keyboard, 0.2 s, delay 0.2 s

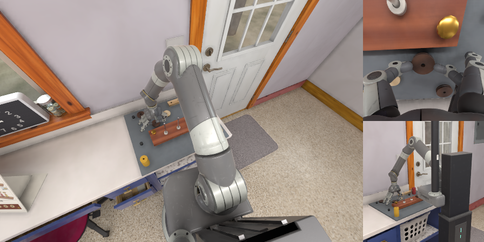R -183 846 565, -2 100 -1, -94 -3 -35, 49, tips 0 -38 161, 30 106 171, 0 34 161, -30 108 170. Base. Head -15 56. Camera 1662, 0 83 56, 100 0 0

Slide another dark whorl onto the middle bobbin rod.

> d22 r34 s6 q7 x15 index 0 -1 0
